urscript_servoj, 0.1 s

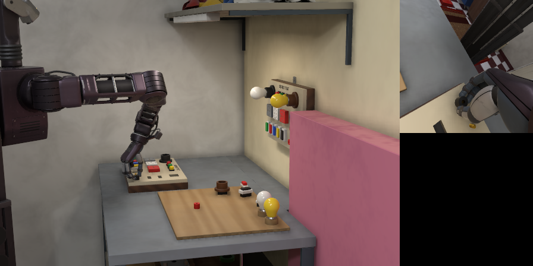R joints 93 26 -123 88 119 -68 -119, 442 -83 54, 22 -5 -97, -95 20 -23, 11, tips 11 27 104, 20 51 104, 5 50 103, -8 33 52, -17 33 47. Torso joints 712. Base. Camera -833 -1565 564, 72 67 -18, 68 -74 -2
servoj([1.6191, 0.4475, -2.1396, 1.5341, 2.0755, -1.1848, -2.0752])
rq_move(220)
set_thumb([0.011, 0.027, 0.104])
set_index([0.020, 0.051, 0.104])
set_middle([0.005, 0.050, 0.103])
set_ring([-0.008, 0.033, 0.052])
set_little([-0.017, 0.033, 0.047])
set_torso([0.712])
set_base([0.000, 0.000, 0.0000])

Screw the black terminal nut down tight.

servoj([1.6200, 0.5432, -2.1320, 1.6040, 2.0906, -0.9906, -1.6324])
rq_move(254)
set_thumb([0.016, 0.046, 0.097])
set_index([0.019, 0.044, 0.102])
set_middle([0.004, 0.043, 0.101])
set_ring([-0.008, 0.033, 0.050])
set_little([-0.017, 0.033, 0.045])
set_base([0.000, 0.000, -0.0002])
